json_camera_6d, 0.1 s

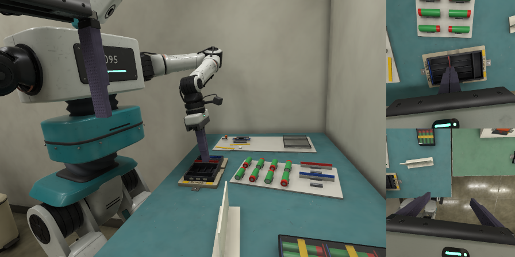R -162 -11 252, 10 97 23, -46 25 -85, 128. L 45 105 765, 20 96 19, -31 25 -92, 1. Base. Camera 329, -10 -97 -23
{"right": {"position": [-0.162, -0.011, 0.252], "rotation": [0.882, 0.019, -0.470, -0.459, 0.251, -0.852], "gripper": 0.128}, "left": {"position": [0.045, 0.105, 0.765], "rotation": [0.931, -0.125, -0.343, -0.306, 0.245, -0.920], "gripper": 0.001}, "base": [0.000, 0.000, 0.000]}

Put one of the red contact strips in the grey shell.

{"right": {"position": [-0.162, -0.010, 0.251], "rotation": [0.882, 0.019, -0.470, -0.459, 0.251, -0.852], "gripper": 0.128}, "left": {"position": [0.046, 0.109, 0.766], "rotation": [0.931, -0.127, -0.343, -0.305, 0.250, -0.919], "gripper": 0.000}, "base": [0.000, 0.000, 0.000]}
